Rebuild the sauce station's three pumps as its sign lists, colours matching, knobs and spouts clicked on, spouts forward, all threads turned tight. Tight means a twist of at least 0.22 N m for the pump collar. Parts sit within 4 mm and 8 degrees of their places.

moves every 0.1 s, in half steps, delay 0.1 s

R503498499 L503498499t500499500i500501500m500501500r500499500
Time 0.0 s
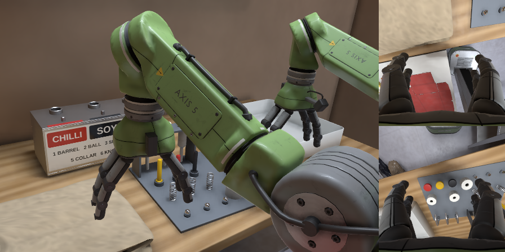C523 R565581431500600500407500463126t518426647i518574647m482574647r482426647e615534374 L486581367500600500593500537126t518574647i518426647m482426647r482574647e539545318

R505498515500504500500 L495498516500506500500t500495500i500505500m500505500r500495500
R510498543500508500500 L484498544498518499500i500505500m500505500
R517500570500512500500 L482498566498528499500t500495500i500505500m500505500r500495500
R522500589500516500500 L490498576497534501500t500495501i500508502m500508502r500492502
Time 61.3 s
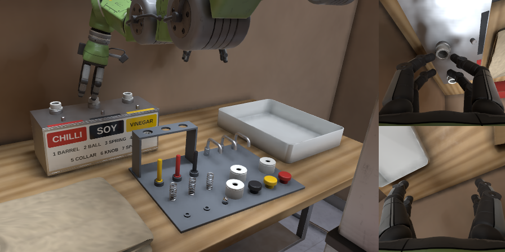C523 R519558557500600500402500479126t518426647i518574647m482574647r482426647e560488491 L431574485476597493529500404028t518523647i518479647m482480646r482520646e486514423

hold
hold
hold
L503476497
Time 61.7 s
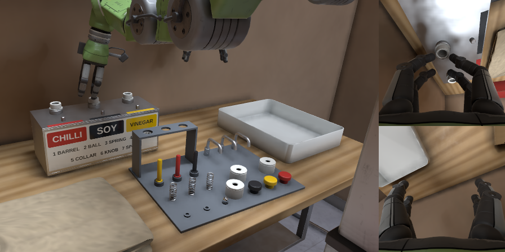C523 R519558557500600500402500479126t518426647i518574647m482574647r482426647e560488491 L431574485476597493529500404026t518521646i518479647m482479646r482520646e486514423

L506454495500498500500
L519454485
L535470473500498500500
L559488458500496500500
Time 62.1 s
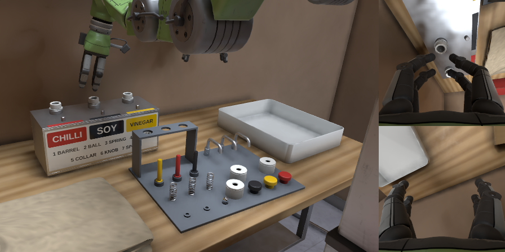C523 R519558558500600500402500479126t518426647i518574647m482574647r482426647e560488491 L433567484476597493530500405026t518521646i518479647m482479646r482520646e487512422

L578498446500494500500
L590510438499494499500
L591516437499494499500
L591524437499494499500
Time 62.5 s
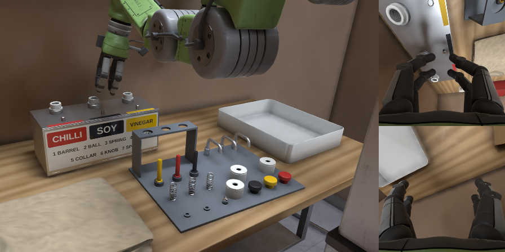C523 R519558557500600500402500479126t518426647i518574647m482574647r482426647e560488491 L449567473476597493533501406026t518521646i518479647m482479646r482520646e497520411

L591526437499492499500
L591530437499492499500
L590532438499492499500
L590534438497492497500
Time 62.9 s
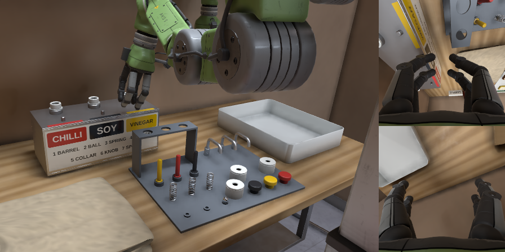C523 R519558557500600500402500479126t518426647i518574647m482574647r482426647e560488491 L465571462476597492537502407026t518521646i518479647m482479646r482520646e509526396

L590534438497492497500
L590536438499492499500
L590538438499492499500
L588540439499492499500
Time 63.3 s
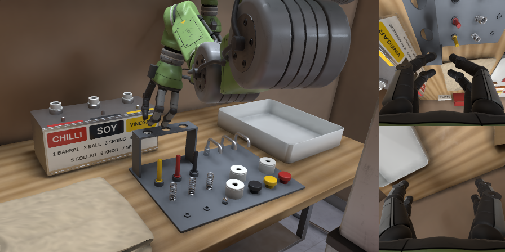C523 R519558557500600500402500479126t518426647i518574647m482574647r482426647e560488491 L485579448477597490542501409026t518521646i518479647m482479646r482520646e517529381

L587542441499492499500
L587544441499494499500
L587546441499494499500
L585548439499492499500
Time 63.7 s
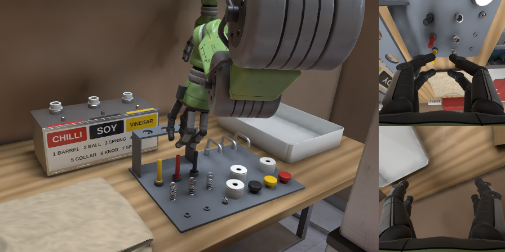C523 R519558557500600500402500479126t518426647i518574647m482574647r482426647e560488491 L503587436478597489546501411026t518521646i518479647m482479646r482520646e522530367

L584550441499492499500
L581556443499494499500
L575560449500494497500
L556558460
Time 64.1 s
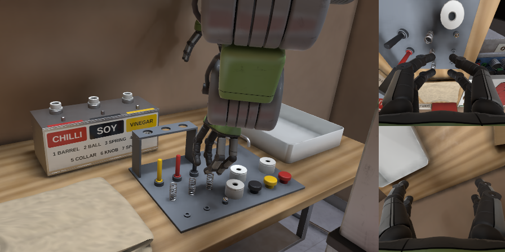C523 R519558557500600500402500479126t518426647i518574647m482574647r482426647e560488491 L520598425478597487550500414026t518521646i518479647m482479646r482520646e521530357

L535550473500496497500
L518530487
L507512493
L501502499500500500500
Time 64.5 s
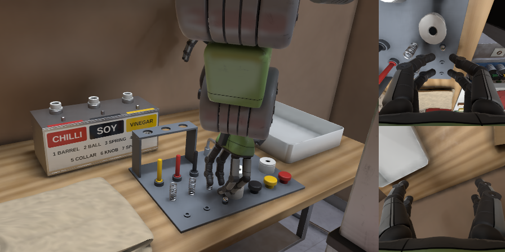C523 R519558557500600500402500479126t518426647i518574647m482574647r482426647e560488491 L527606420479597487552500415026t518521646i518479647m482479646r482520646e519532355

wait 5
L501500499
hold
hold
hold
L501518499
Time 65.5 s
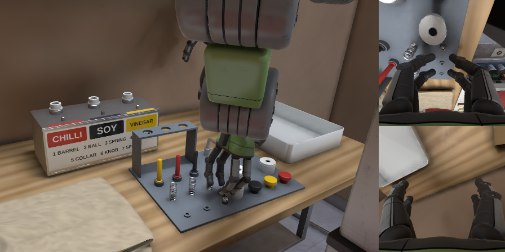C523 R519558557500600500402500479126t518426647i518574647m482574647r482426647e560488491 L527607420479597487552500415026t518521646i518479647m482479646r482520646e519532355

L502536496t500498500i500503500m500502500r500498500
L502542496t500495500i500505500m500504500r500496500
L501536499i500505500
L501522499t500495500i500505500m500504500r500496500
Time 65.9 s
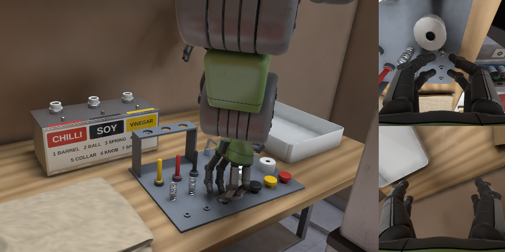C523 R519558557500600500402500479126t518426647i518574647m482574647r482426647e560488491 L527612420479597487552500415024t518520646i518480647m482480646r482520646e519534356

Lt500495500i500505500m500504500r500496500
Lt500495500i500505500m500504500r500496500
Lt500501500i500505500m500504500r500496500
Li500501500m500504501r500496501
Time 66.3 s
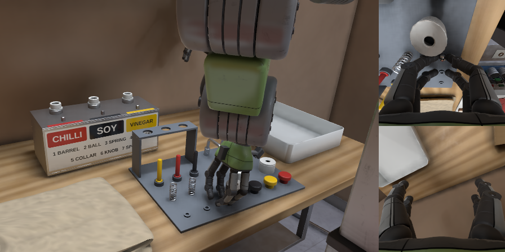C523 R519558557500600500402500479126t518426647i518574647m482574647r482426647e560488491 L527615420479597487552500415012t518514647i518486647m482485646r482514646e519535357

L500502497m500504500r500496500
Li500499499m500505500r500495500
Lm500506500r500495500
Lr500495500
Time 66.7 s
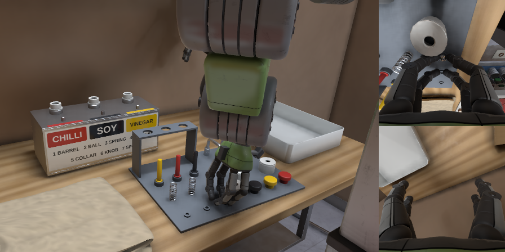C523 R519558557500600500402500479126t518426647i518574647m482574647r482426647e560488491 L527616420479597487552500415013t518516647i518487647m482490647r482510647e519535356

Lt500499500i500501500m500501500r500499500
L500494497t500495499i500507498m500506497r500494497
L499470499t500492497i500512496m500510494r500490494
L496442504t500496498i500506498m500505497r500495497
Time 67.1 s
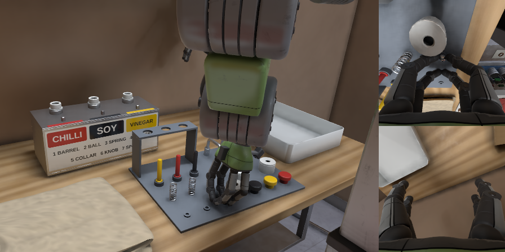C523 R519558557500600500402500479126t518426647i518574647m482574647r482426647e560488491 L527615420479597487552500415012t518515646i518487646m482493647r482507647e519535356

L486424518t500497499i500504499m500503499r500497499e504488502
L472418531500502500500m500503499
L457420547
L446426560499502501500
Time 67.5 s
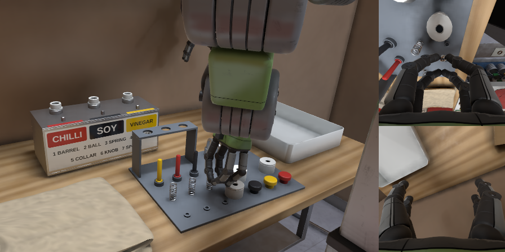C523 R519558557500600500402500479126t518426647i518574647m482574647r482426647e560489491 L524601423479597488552500414010t518514646i518488646m482493646r482506646e520532356

L439434566499502501500t500496499i500505498m500505498r500495498
L434440570t500497499m500504498r500496498
L431446573501504501500
L431450573
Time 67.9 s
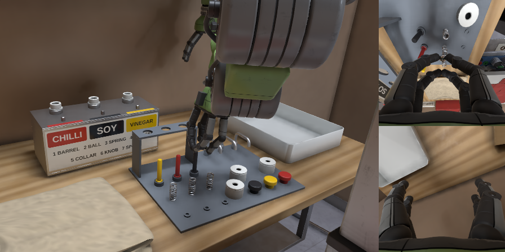C523 R519558557500600500402500479126t518426647i518574647m482574647r482426647e560488491 L513589435479597487551499414010t518514646i518488646m482493646r482506646e522529368

L430454574501504501500
L431456576
L430460577501502501500
L428464578501504501500
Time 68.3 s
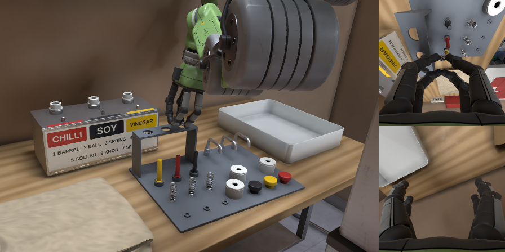C523 R519558557500600500402500479126t518426647i518574647m482574647r482426647e560489491 L496578453479597487549499413010t518514647i518488646m482493646r482506646e519526384

L427466580
L427468580
L427472580501502501500
L428476581503504500500
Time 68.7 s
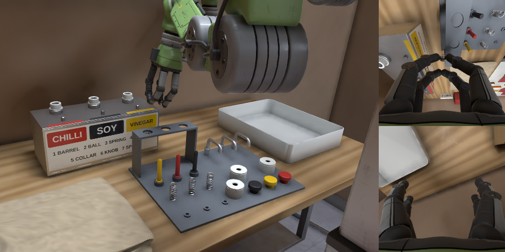C523 R519558557500600500402500479126t518426647i518574647m482574647r482426647e560489491 L481571470479597487547499412010t518514647i518488646m482493646r482506646e512520403

L428480581
L427484580503504503500
L427492580
L432502574
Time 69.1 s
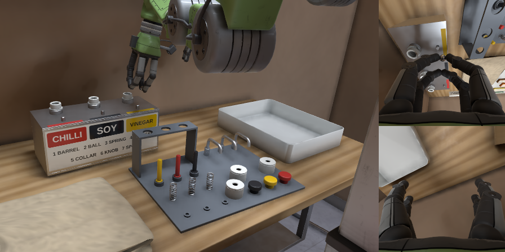C523 R519558558500600500402500479126t518426647i518574647m482574647r482426647e560489491 L465567487479597487546498411010t518514647i518488646m482493646r482506646e503512421

L450516556503502500500
L470524535
L489520515504502502500
hold
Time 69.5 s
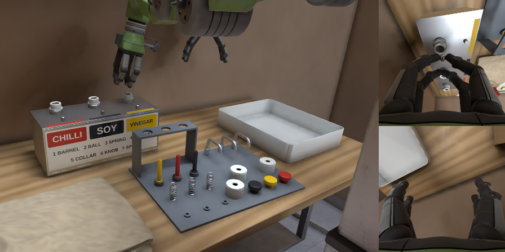C523 R519559558500600500402500479126t518426647i518574647m482574647r482426647e560489491 L453569500479597487545498411010t518514647i518488646m482493646r482506646e495502435

hold
hold
hold
hold
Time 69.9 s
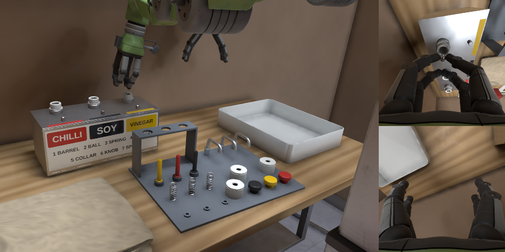C523 R519558557500600500402500479126t518426647i518574647m482574647r482426647e560489491 L453570500478597489544500410010t518514647i518488646m482493646r482506646e495503435

hold
hold
hold
hold
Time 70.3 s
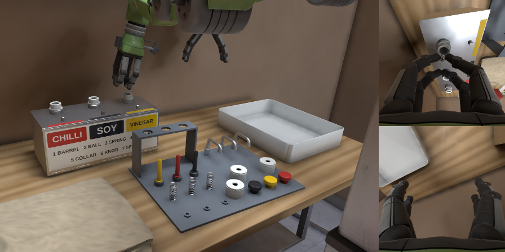C523 R519558558500600500402500479126t518426647i518574647m482574647r482426647e560489491 L453570501478597489544500410010t518514647i518488646m482493646r482506646e495503435

L502508493
L503518492
L502520493
L502514496
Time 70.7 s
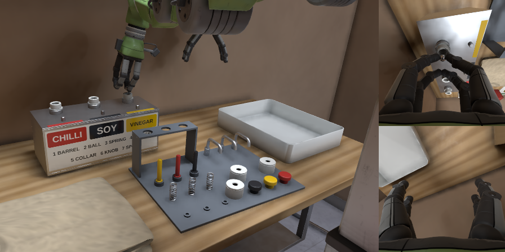C523 R519558557500600500402500479126t518426647i518574647m482574647r482426647e560489491 L454573500478597489544500410010t518514647i518488646m482493646r482506646e495504435

hold
hold
hold
hold
hold
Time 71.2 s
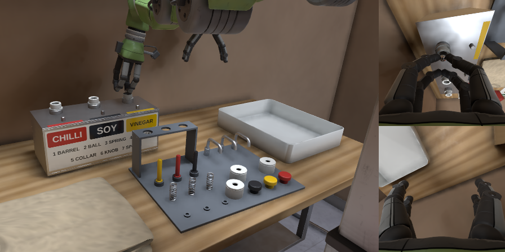C523 R519558558500600500402500479126t518426647i518574647m482574647r482426647e560489491 L454574500478597489544500410010t518515647i518488646m482493646r482506646e495505435

L500498492
hold
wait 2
Lt500498499i500502499m500502499r500498499
L502496496t500499500i500501500m500501500r500499500
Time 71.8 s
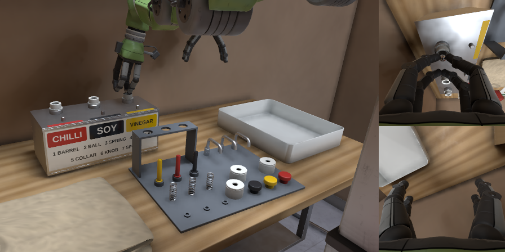C523 R519558558500600500402500479126t518426647i518574647m482574647r482426647e560489491 L453574500478597489544500410010t518515647i518488646m482493646r482506646e495506434

Lt500501500i500499500m500499500r500501500
Lt500502500i500498500m500498500r500502500
Lt500503500i500498500m500497500r500503500
Lt500503500i500497500m500497500r500503500
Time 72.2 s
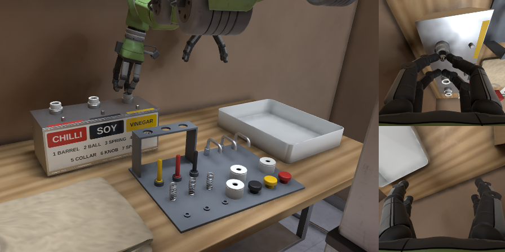C523 R519558558500600500402500479126t518426647i518574647m482574647r482426647e560489491 L453574500478597489544500410012t518516647i518487646m482492646r482507646e495505434

Lt500506500i500493500m500488500r500512500
Lt500504500
Lt500502499
Lt500499500r500505501
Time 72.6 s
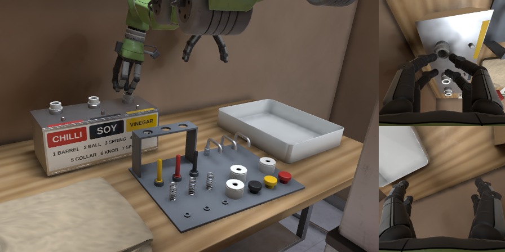C523 R519558558500600500402500479126t518426647i518574647m482574647r482426647e560489491 L454574500478597489544500410024t518521647i518481646m482483646r482516646e495505434

L500484494t500499500
L502462493500502500500
L509452489500506500500t500501500i500498500m500498500r500501500
L522460477500510500500r500501500
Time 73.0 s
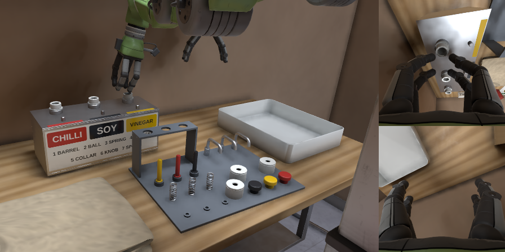C523 R519558558500600500402500479126t518426647i518574647m482574647r482426647e560489491 L453571500478597489544500410025t518521647i518480646m482480646r482521647e495504434

L539476459499516501500
L558490439499524501500
L572504427499530501500
L578514422498534504500
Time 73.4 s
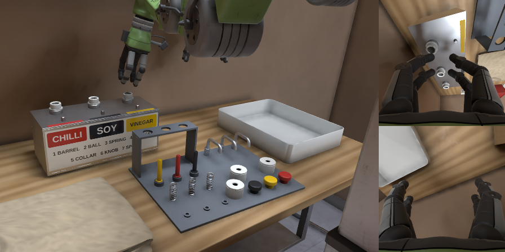C523 R519558558500600499402500479126t518426647i518574647m482574647r482426647e560488491 L461565493476597492533500406028t518522647i518478646m482478646r482522647e501510424

L578522422498536504500
L575526424497538503500
L573530429497538503500
L570532431497538503500
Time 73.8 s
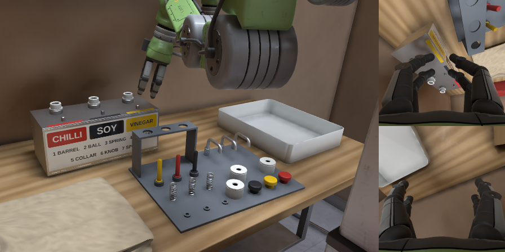C523 R519558557500600499402500479126t518426647i518574647m482574647r482426647e560488491 L477569478472596499508501400028t518522647i518478646m482478646r482522647e512522404

L570534431499538501500
L570536431499538501500
L572540430500538503500
L572542430500538503500
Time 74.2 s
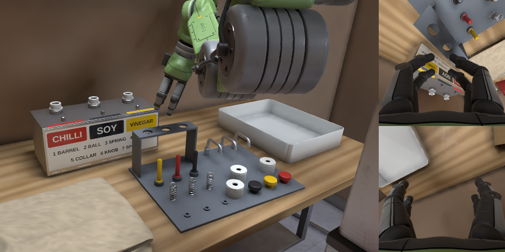C523 R519558557500600499402500479126t518426647i518574647m482574647r482426647e560488491 L491575464471595507480501402028t518522647i518478646m482478646r482522647e519530384

L572546430500536503500
L570548431500536503500
L570554434501536501500
L567560437501534501500
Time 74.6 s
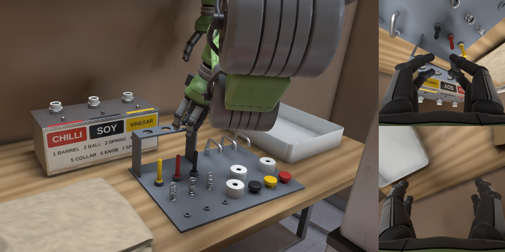C523 R519558557500600500402500479126t518426647i518574647m482574647r482426647e560488491 L506584450471594515455500411028t518522647i518478646m482478646r482522647e522535364

L555560445500528500500
L537556461500522500500
L521540478500514500500
L509520492
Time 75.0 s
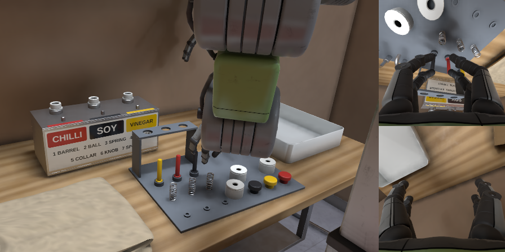C523 R519558557500600500402500479126t518426647i518574647m482574647r482426647e560488491 L517595440473594521439500421028t518522647i518478646m482478646r482522647e519537350

hold
hold
hold
hold
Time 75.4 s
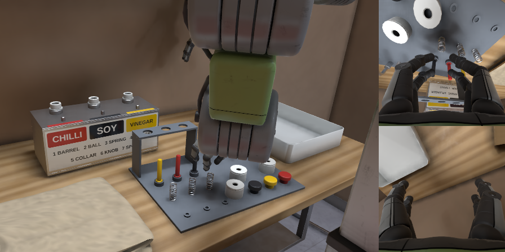C523 R519558557500600500402500479126t518426647i518574647m482574647r482426647e560488491 L518599439474594522435500424028t518522647i518478646m482478646r482522647e518537349

hold
L501498501
hold
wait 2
L500518500
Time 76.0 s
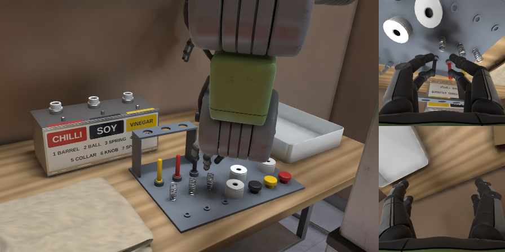C523 R519558557500600500402500479126t518426647i518574647m482574647r482426647e560488491 L518599439474594522435500424028t518522647i518478646m482478646r482522647e518537350

L500534500t500497500i500502500m500502500r500497500
L500542497t500495500i500504500m500504500r500494500
L500538497t500495500
L501522499t500495500i500504500m500504500r500494500
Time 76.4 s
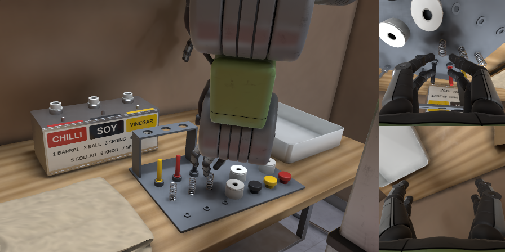C523 R519558557500600500402500479126t518426647i518574647m482574647r482426647e560488491 L518605440474594522435500424024t518519647i518479646m482479646r482519647e519539350

L501506499t500495500i500504500m500504500r500494499
Lt500495500i500504500m500504500r500494499
Lt500499500i500504500m500504500r500496500
Lt500501500i500499500m500504500
